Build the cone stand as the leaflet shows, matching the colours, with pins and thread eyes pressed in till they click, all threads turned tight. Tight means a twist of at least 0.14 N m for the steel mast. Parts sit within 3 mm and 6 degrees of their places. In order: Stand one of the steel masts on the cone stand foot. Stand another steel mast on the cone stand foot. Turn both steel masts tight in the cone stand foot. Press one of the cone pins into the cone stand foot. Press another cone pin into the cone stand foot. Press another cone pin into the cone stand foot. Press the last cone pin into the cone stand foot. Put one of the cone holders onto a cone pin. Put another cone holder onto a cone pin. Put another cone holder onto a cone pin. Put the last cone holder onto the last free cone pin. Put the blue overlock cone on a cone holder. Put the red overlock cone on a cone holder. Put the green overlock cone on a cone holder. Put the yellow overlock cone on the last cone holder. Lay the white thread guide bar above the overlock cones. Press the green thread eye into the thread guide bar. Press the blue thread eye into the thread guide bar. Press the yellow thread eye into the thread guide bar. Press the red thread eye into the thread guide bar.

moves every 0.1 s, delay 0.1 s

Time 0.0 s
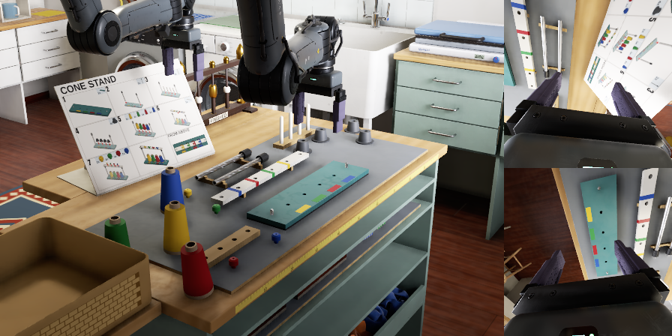C522 R538630634500600500419500559094e507577548 L454620713500600500419500559094e415573631

hold
B500499502
B502495507
B503490513
B505485520
B506481527
B508476534
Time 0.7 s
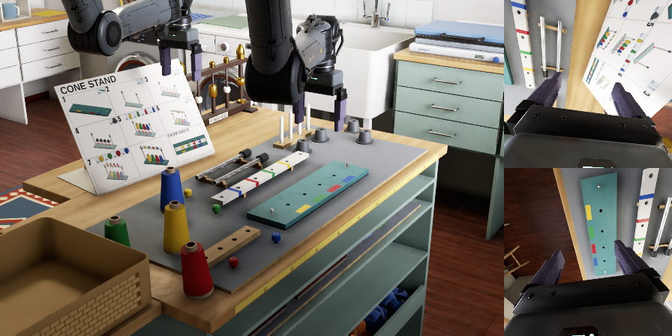C522 R539630637500600500416500554094e514577550 L451620711500600500416500554094e416573628

B510472539
B512468545
B513464551
B514460556
B516457561
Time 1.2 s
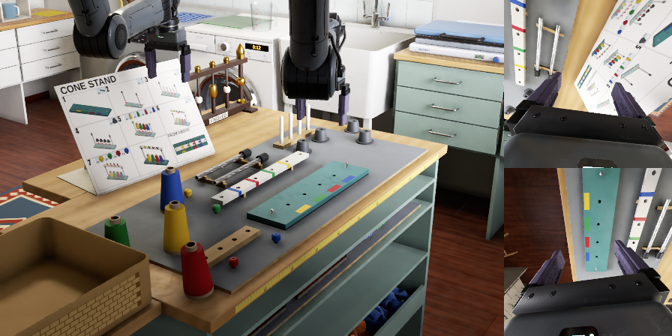C522 R541630648500600500407500538094e532577558 L441620705500600500407500538094e423573617

B518454565
B519452569
B519449572
B520447576
B522445579
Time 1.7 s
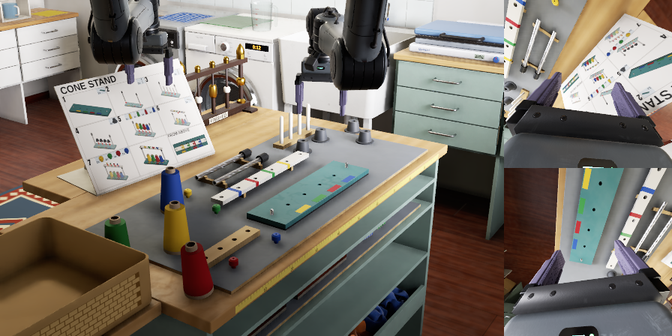C522 R541630665500600500401500511094e557577576 L430620693500600500401500512094e436573603

B522444580
B522443581
B523442582
B523442583
B523442583
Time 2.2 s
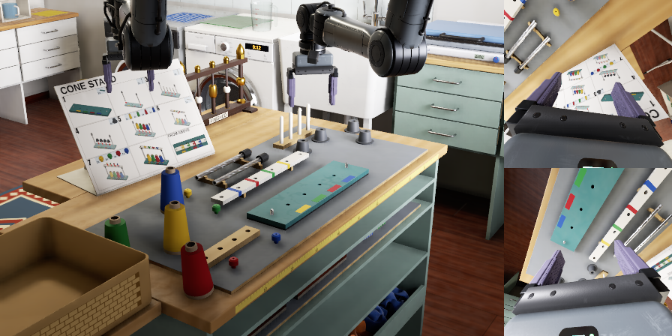C522 R536630685500600500402500480094e578577605 L421620676500600500402500480094e455573592

B523443582
B522444580
B521445579
B521446576
B520448573
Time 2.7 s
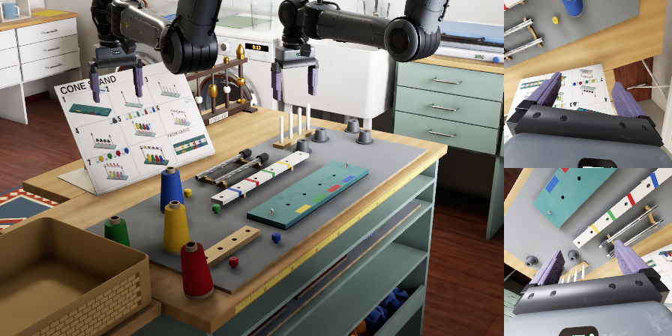C522 R525630700500600500413500451094e589577637 L418620657500600500413500451094e475573588

B519451570
B518454566
B517456562
B515459558
B513463552
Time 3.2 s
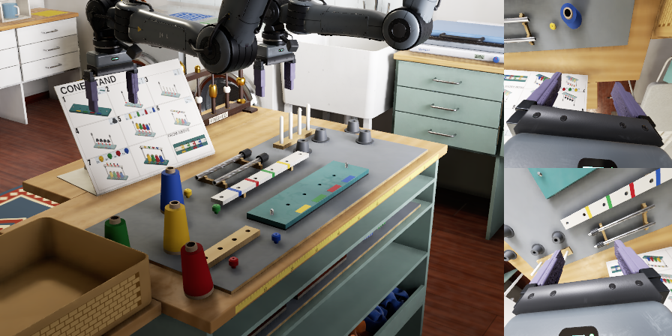C522 R512630711500600500428500431094e590577666 L420620643500600500428500431094e493573589

B511468546
B510472541
B509475535
B507479529
B505484522
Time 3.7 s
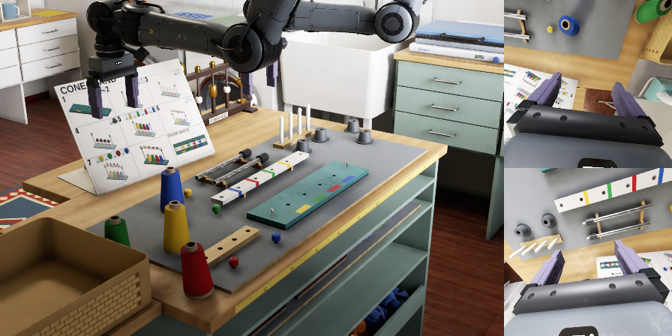C522 R504630715500600500439500421094e588577682 L422620634500600500439500421094e502573592

B503489515
B502494508
hold
hold
hold
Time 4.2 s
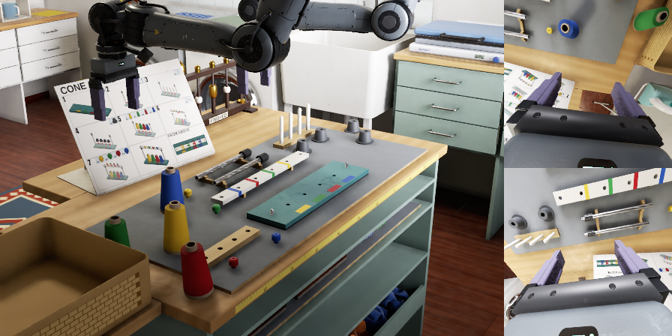C522 R502630716500600500441500419094e587577685 L423620632500600500441500419094e504573593

hold
hold
hold
L498498501500501501500
L496496503499502503500
L493492505498503505500
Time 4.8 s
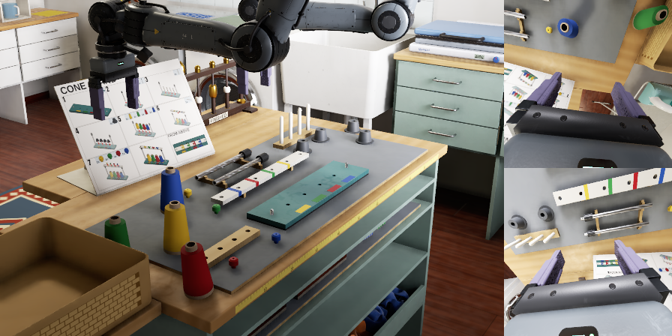C522 R502630716500600500441500419094e587577685 L422619633498600499440498420094e504573593

L489489508498505506500
L486485511497506508500
L486482513496508510500
L486481515496509512500
L485480518496511514500
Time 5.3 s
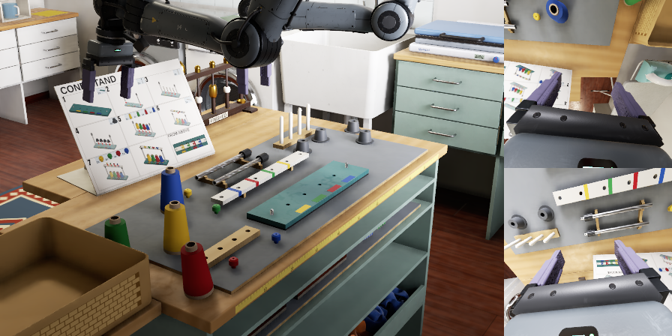C522 R502630716500600500441500419094e587577685 L415611639480598494432482429094e498571590

L486479520495512514500
L489480521494513514500
L492483522494515515500
L495487521493517515500
L499492519493517514500
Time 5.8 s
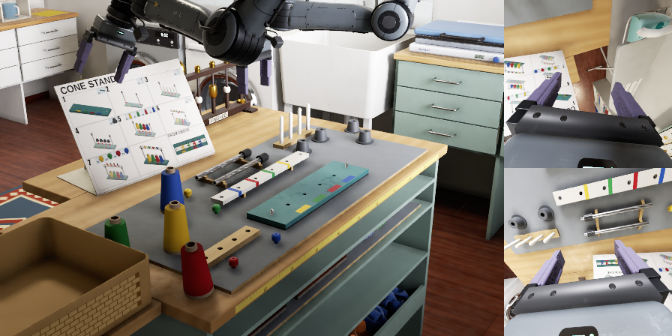C522 R502630716500600500441500419094e587577685 L410601651452587493424455453094e490566583

L501496517493518513500e481487480
L504499516493519512500e479483479
L506499517494519512500e478481480
L510498523497520511500e478479483
L514493528501522509500e476475485
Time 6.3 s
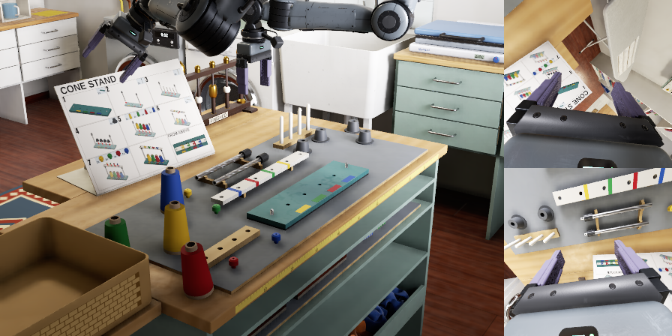C522 R502630716500600500441500419094e587577685 L413599661432573505427433486094e478556572

L518488532504523507500e474470487
L524486532507523503500e473466489
L530487528507523499500e474462491
L534491517505520494500e476461491
L536498503502517490500e479460491
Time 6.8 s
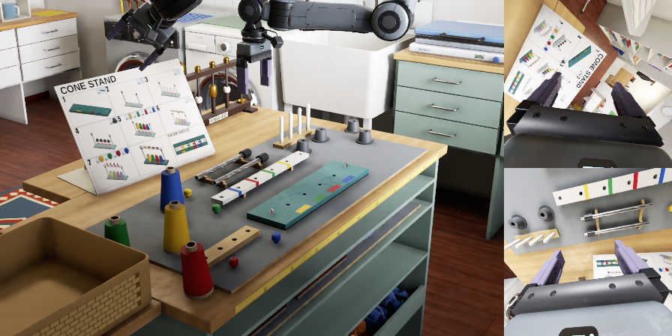C522 R502630716500600500441500419094e587577685 L429593675441569542428432511094e463537567

L535504489499514488500e483461489
L533508477496510486500e487463488
L531511466493506484500e490466487
L528512456491502483500e492466486
L526512449489499483500e495469486
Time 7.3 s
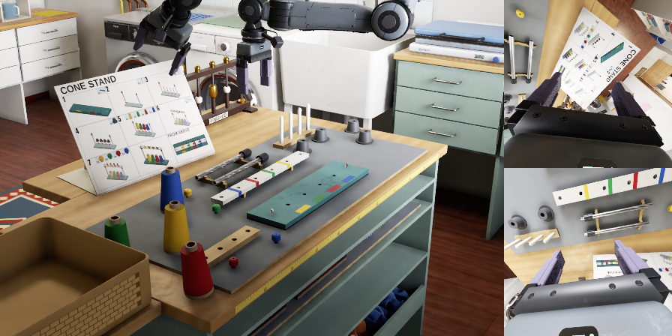C522 R502630716500600500441500419094e587577685 L446599657468586539414456527094e456517560

L524510447488496484500e497472487
L522508447488494485500e499475488
L520505447488493487500e500476487
L519502450488492488500e501481488
L518500455489492489500e502485489
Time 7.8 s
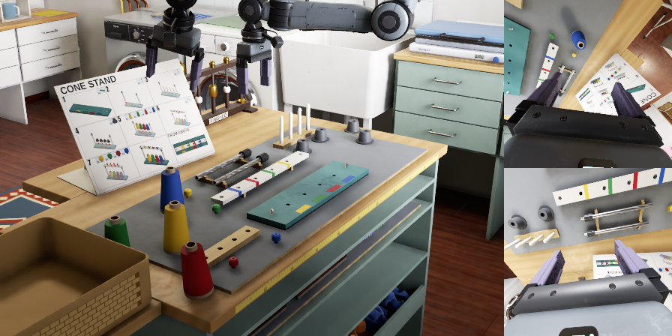C522 R502630716500600500441500419094e587577685 L457603630487598518404483523094e456504551

L516499460490492491500e502487489
L514498466491493493500e501487492
L511498473493494494500e501489494
L509498480495495495500
L506498486496497497500
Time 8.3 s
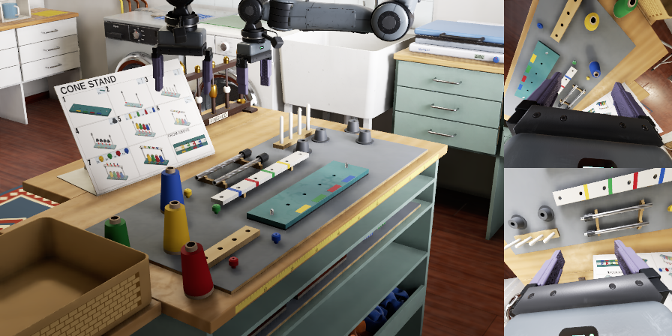C522 R502630716500600500441500419094e587578685 L464602612499600501401499511094e458499546

L503499493
L501500498499500499500
hold
hold
hold
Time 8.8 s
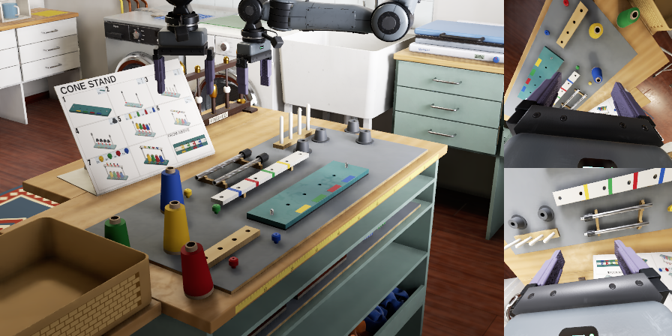C522 R502630716500600500441500419094e587578685 L465602611500600500401500511094e458498546

hold
R499499500500498500500
R496497500501494501500
R492495499502490501500
R489494498504485501500
R486492497505479502500
R484490496506474502500
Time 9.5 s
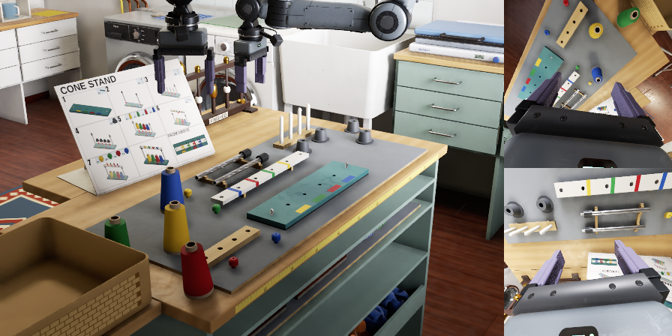C522 R497627715497600505462504407094e586577687 L465602611500600500401500511094e458498546

R481487495507470502500
R479486494508466501500
R478485492510462501500
R477485490511459500500
R476485489513455499500e494493514
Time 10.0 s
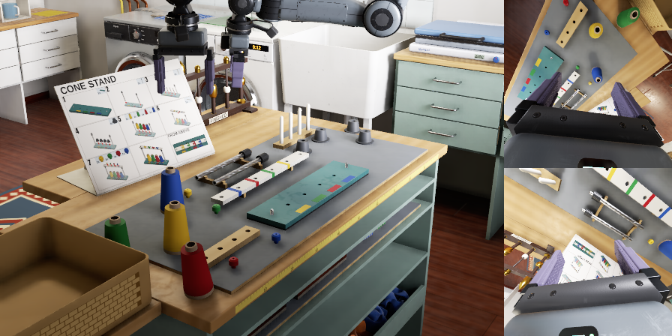C522 R487620712489598516521518404094e581575694 L465602611500600500401500511094e458498546

R474485487515452499500
R474485484517449499500
R472485482519447498500e490491519
R470487479521445499500e489489520
R468489474522442500500e489486523
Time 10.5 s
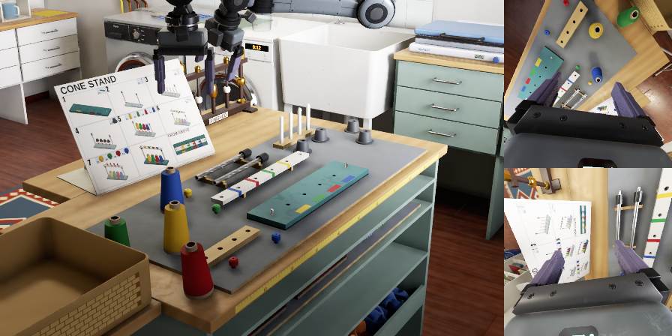C522 R472612703470591528588538472094e576569704 L465602611500600500401500511094e458498546

R469491470524439501500e488483526
R471496464524437502500e488481528
R479503463522439503500e489479529
R489508465519443503500
R500513470516447502500
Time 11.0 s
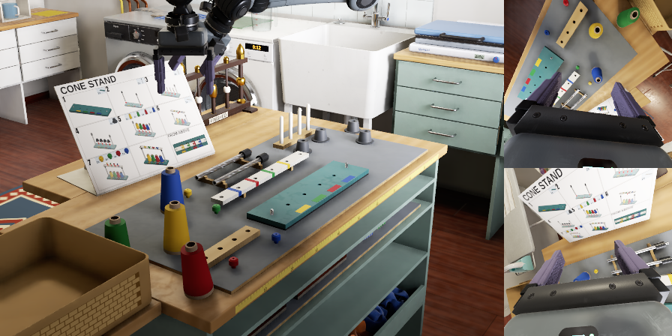C522 R457610685440579513552526581094e569558719 L465602611500600500401500511094e458498546

R509517476514451501500
R518520483512455500500e495477524
R524521490510459498500e495476523
R528520498509463497500e497478520
R530519502507466497500e498480517
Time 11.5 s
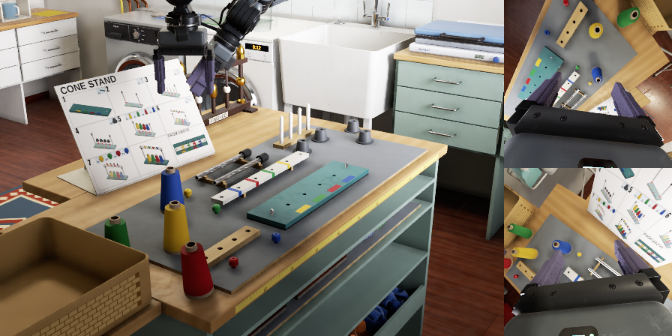C522 R467622676446581477463501593094e567546731 L465602611500600500401500511094e458498546

R531518506505470497500e499481516
R530515509503475497500e500483514
R527512511503479497500e500485511
R523509511502483497500e500487509
R519507509501487497500e500490507
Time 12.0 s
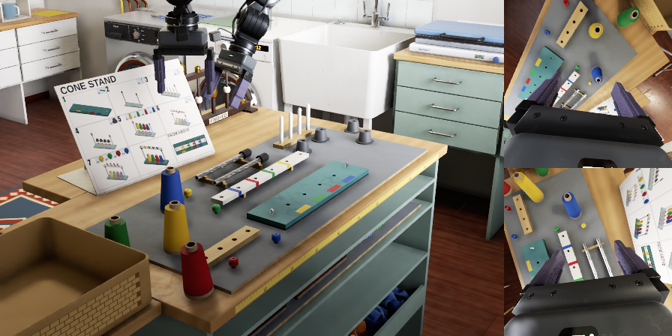C522 R483629680465586462425499567094e567537739 L465602611500600500401500511094e458498546

R515504507501491498500e500493505
R509502504500494499500e500495503
R504501502
hold
hold
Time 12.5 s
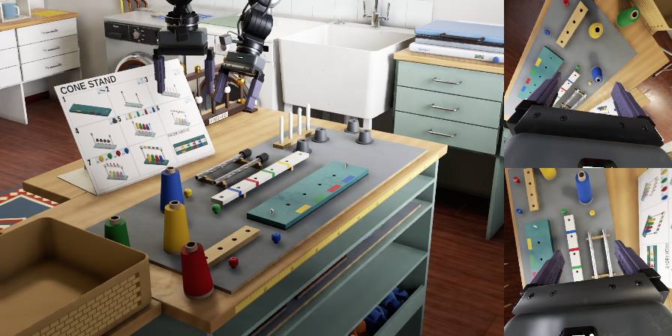C522 R487631683470586459419500559094e567535740 L465602611500600500401500511094e458498546

R500500499
hold
hold
R500500499
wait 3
R500502500 L500502500
R500507500e499506499 L500507500e500506500
